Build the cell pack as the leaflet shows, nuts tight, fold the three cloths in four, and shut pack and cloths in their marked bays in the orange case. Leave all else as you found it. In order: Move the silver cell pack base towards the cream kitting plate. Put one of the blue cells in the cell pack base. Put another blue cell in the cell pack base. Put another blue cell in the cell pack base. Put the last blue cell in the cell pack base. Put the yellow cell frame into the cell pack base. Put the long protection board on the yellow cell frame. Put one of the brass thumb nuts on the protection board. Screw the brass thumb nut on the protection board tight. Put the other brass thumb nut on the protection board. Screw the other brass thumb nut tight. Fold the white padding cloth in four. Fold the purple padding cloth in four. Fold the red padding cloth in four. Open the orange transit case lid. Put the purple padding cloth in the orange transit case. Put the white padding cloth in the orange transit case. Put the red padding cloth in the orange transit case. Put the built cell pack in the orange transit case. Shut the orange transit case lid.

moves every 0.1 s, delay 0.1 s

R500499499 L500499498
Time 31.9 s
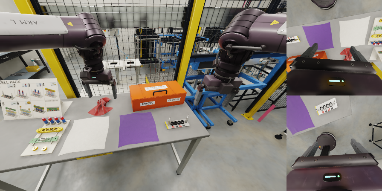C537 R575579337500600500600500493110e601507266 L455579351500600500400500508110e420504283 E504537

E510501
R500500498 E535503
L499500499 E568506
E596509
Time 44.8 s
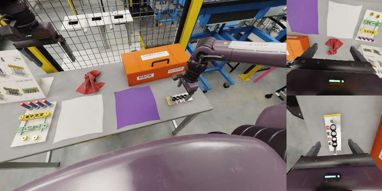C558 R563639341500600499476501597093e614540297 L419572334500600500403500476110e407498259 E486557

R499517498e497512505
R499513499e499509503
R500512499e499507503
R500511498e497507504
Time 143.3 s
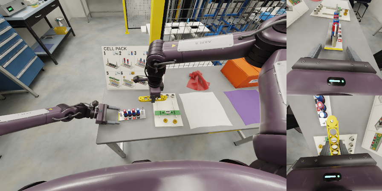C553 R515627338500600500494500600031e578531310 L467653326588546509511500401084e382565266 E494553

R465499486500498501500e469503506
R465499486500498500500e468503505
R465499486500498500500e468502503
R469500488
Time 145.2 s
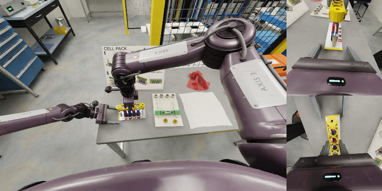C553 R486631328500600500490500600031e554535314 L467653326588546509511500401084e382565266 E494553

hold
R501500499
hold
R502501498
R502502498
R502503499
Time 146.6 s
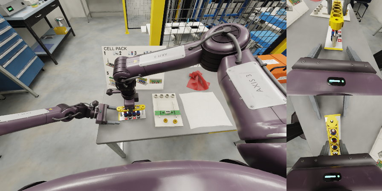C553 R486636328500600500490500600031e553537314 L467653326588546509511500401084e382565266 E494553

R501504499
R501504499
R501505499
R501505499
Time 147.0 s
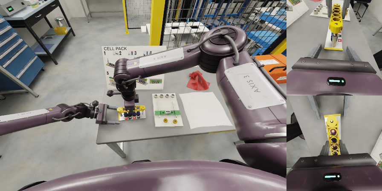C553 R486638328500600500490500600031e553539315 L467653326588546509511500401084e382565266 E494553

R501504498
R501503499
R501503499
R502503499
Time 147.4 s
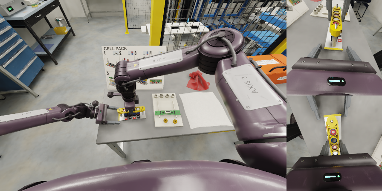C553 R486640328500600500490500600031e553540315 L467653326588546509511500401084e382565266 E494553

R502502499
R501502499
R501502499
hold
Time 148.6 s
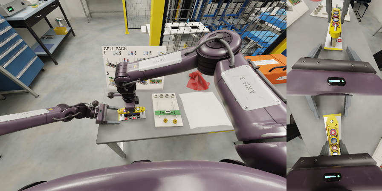C553 R486642329500600500490500600031e552541315 L467653326588546509511500401084e382565267 E494553

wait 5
R501505499
R501503499
R501502499
R501500499
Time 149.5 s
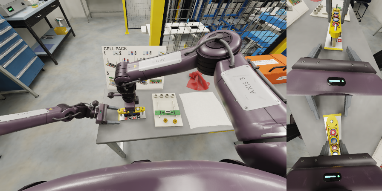C553 R486642329500600500490500600031e552541315 L467653326588546509511500401084e382565267 E494553

R501498499
R501497499
hold
hold
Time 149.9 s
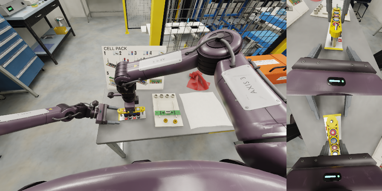C553 R486641328500600500490500600031e553541315 L467653326588546509511500401084e382565266 E494553

hold
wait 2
R501500499 L501500499
R501501499
hold
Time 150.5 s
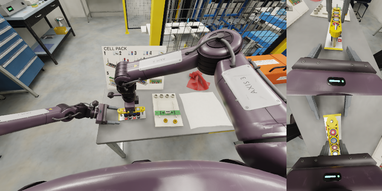C553 R486641328500600500490500600031e553541315 L467653326588546509511500401084e382565266 E494553

R502501499
hold
hold
R501501499
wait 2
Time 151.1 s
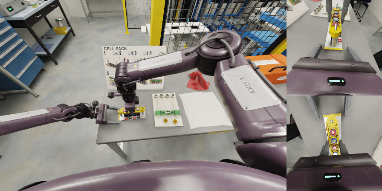C553 R486642329500600500490500600031e552541315 L467653326588546509511500401084e382565266 E494553

R501501499500500500517
hold
hold
hold
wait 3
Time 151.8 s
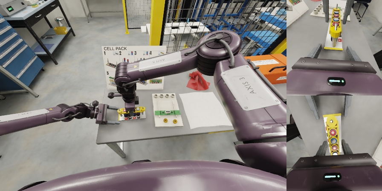C553 R486642328500600500490500600048e552541315 L467653326588546509510500401084e382565266 E494553

hold
R501495498e497495499
R501491499
R501486499
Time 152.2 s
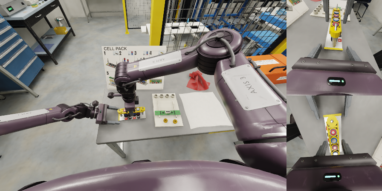C553 R486641328500600500490500600048e552540315 L467653326588546509511500401084e382565266 E494553

R502481499
R504478499
R508477499500500500497
R518482499
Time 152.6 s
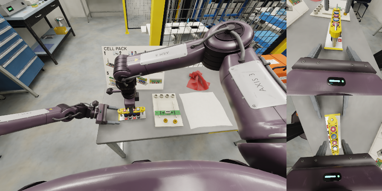C553 R487633328500600500490500600048e554536314 L467653326588546509511500401084e382565266 E494553

R529488501500501500500
R539494501500502500495
R547498501500502500494e539496495
R550501501500502500500e541496492
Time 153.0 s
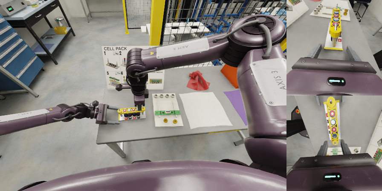C553 R503628329500600500492500600039e571532312 L467653326588546509511500401084e382565266 E494553

R550501501500502500496e540499490
R550500501500503500500e540500487
R550501500e540500484
R545504501500502500500
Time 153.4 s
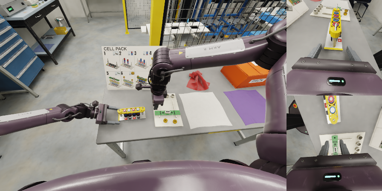C553 R525629330499600500496500600035e590531306 L467653326588546509511500401084e382565266 E494553

R539507501500502499497
R531512500
R522517501
R515520500
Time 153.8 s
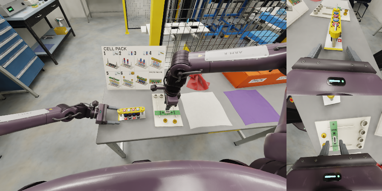C553 R538633330500600500498500600032e598534302 L466653326588546509511500401084e382565266 E494553

R509520500
R506519500
R503518500e497508504
R501517499e495507505
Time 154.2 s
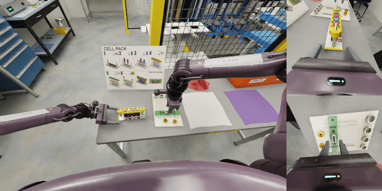C553 R541642331500600500498500600032e601538302 L466653326588546509511500401084e382565266 E494553

R500515499e494506505
R501512498
R501509499
R500507499
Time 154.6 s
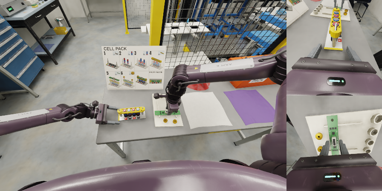C553 R542649331500600500498500600032e599541303 L467653326588546509511500401084e382565266 E494553

R500505499
R500503499
hold
R501500499
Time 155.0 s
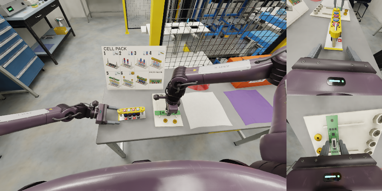C553 R542651331500600500498500600032e599542304 L466653326588546509511500401084e382565266 E494553

hold
hold
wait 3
R499500499
hold
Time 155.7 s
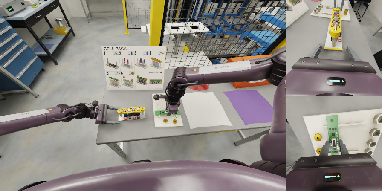C553 R542651331500600500498500600032e599542304 L466653326588546509511500401084e382565266 E494553

hold
hold
R501499499500500500468
hold
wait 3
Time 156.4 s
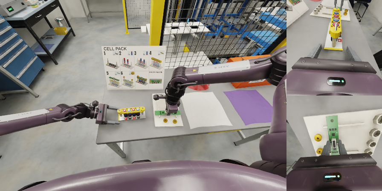C553 R541651331500600500498500600018e598542304 L466653326588546509511500401084e382565266 E494553

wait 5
R500498499
R500496499
R500493499
R501491499
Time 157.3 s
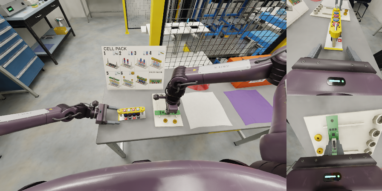C553 R541650331500600500498500600013e599542303 L466653326588546509511500401084e382565266 E494553

R500487499
R499483499
R497478499
R495474498
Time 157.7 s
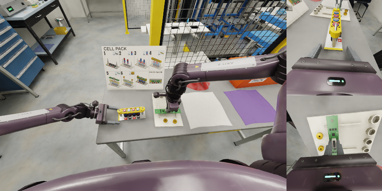C553 R541645331500600500498500600013e599540303 L466653326588546509511500401084e382565266 E494553

R493472498e497485499
R491471498e494485500
R486475498e490488503
R481480498e486491506
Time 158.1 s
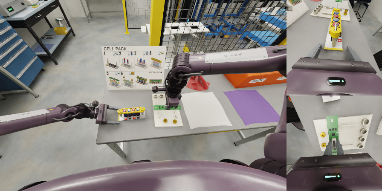C553 R538633330500600500498500600013e599534302 L466653326588546509510500401084e382565266 E494553

R474486498500499500500e480493510
R468493497e474496513
R465497497500498500500e471498514
R463498498500498501500e468499513
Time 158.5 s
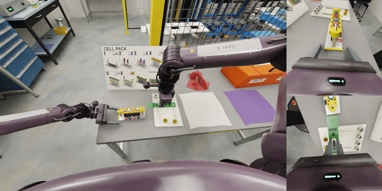C553 R525627330501600500496500600013e587530307 L467653326588546509511500401084e382565266 E494553

R462499498500498501500
R462500497
R463499497500498500500
R463499497
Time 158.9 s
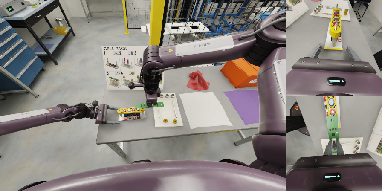C553 R510626329500600500494500600013e576530311 L467653326588546509511500401084e382565266 E494553

R464499497500498501500
R466500497
R471501498501499500500
R478503498501499500500
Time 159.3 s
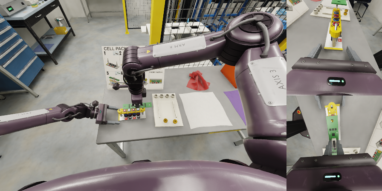C553 R493626328500600500491500600013e562532313 L467653326588546509511500401084e382565266 E494553

R486505498e483502500
R494507499
R499507500
R500507499
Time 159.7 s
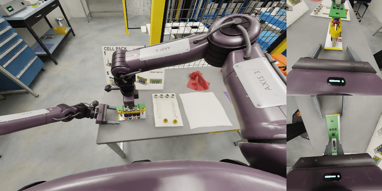C553 R486629328500600500490500600013e554533314 L467653326588546509511500401084e383565266 E494553

R501505499
R501503499
hold
hold
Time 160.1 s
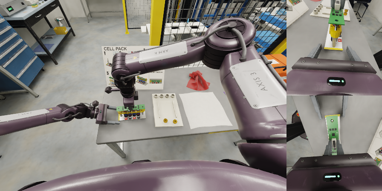C553 R486632328500600500490500600013e553535314 L467653326588546509510500401084e382565266 E494553

hold
hold
R502500499
hold
R502499499
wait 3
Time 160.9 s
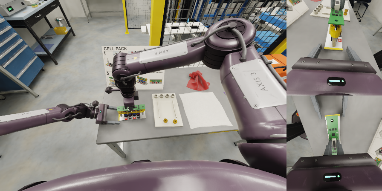C553 R486632328500600500490500600013e554535314 L467653326588546509511500401084e382565266 E494553

hold
R501500499
R501501499
R501502498
R501502499
R501503499
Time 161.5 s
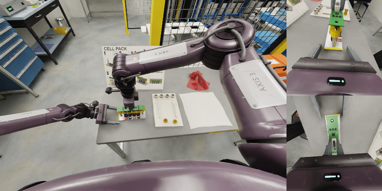C553 R486633328500600500490500600013e554535314 L467653326588546509511500401084e382565266 E494553

R501503499
R501503499
R501503499
R501503499
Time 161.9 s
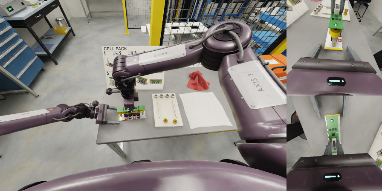C553 R486634328500600500490500600013e553536314 L467653326588546509511500401084e382565266 E494553

R501503499
R501503499
R501503499
R502503499
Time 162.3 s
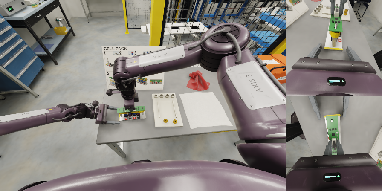C553 R486636328500600500490500600013e553537314 L467653326588546509511500401084e382565266 E494553

R502503499
R501503499
hold
R501504499
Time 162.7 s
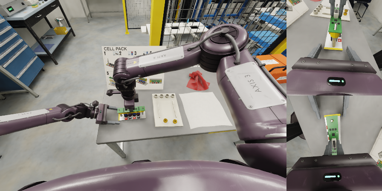C553 R486637329500600500490500600013e553538315 L467653326588546509511500401084e382565267 E494553

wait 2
R501503498
hold
R501502499
hold
R501501498
hold
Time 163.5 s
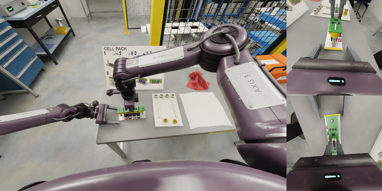C553 R486637329500600500490500600013e553538315 L467653326588546509511500401084e382565267 E494553

hold
R501501499499500500523
hold
hold
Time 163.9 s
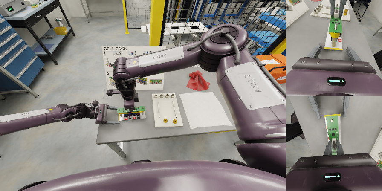C553 R486637329500600500490500600013e553538315 L467653326588546509511500401084e382565266 E494553

hold
hold
hold
hold
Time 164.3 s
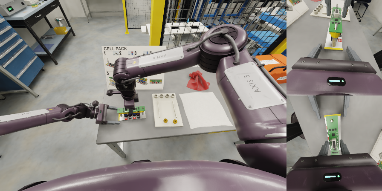C553 R486637328500600500490500600036e553538314 L467653326588546509511500401084e382565266 E494553

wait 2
R501496499
R501492499
R501486499
R502482498500499500500
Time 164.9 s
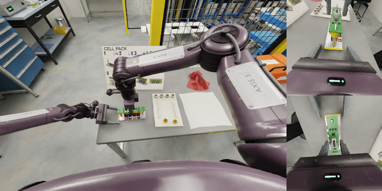C553 R486635328500600500490500600036e553537314 L467653326588546509511500401084e382565266 E494553

R505483498500496500500 L501499499
R507485498501493500500
R510490497500489500500e506488497
R512496497500486500500e508491498
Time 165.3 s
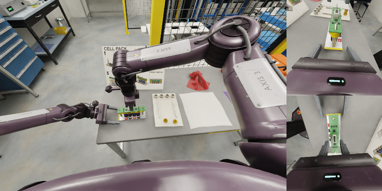C553 R487628328500600500484500599036e555533314 L467653326588546509511500401084e382565266 E494553

R514500496500484500500
R515501496500483500500
R515501496500483500500
R515501496500483500500
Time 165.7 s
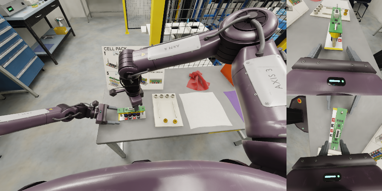C553 R493628327500600500458500591036e561529313 L467653326588546509511500401084e382565266 E494553

R515501496500483500500
R515501496500483500500
R515501496500483500500
R516502495500482500500e510494497
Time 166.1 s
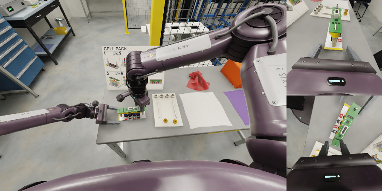C553 R499628325500600500438500579036e565528312 L467653326588546509510500401084e382565266 E494553

R516502495500482500500e510495497
R515501496500483500500e510495497
R515501496500483500500e509495497
R514501496500483500500
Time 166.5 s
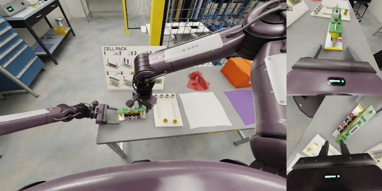C553 R505629324500600500419500559036e570525310 L467653326588546509511500401084e382565266 E494553

R515501496500483500500
R515501496500483500500
R515501496500483500500
R515501496500483500500 L502500500500500500497
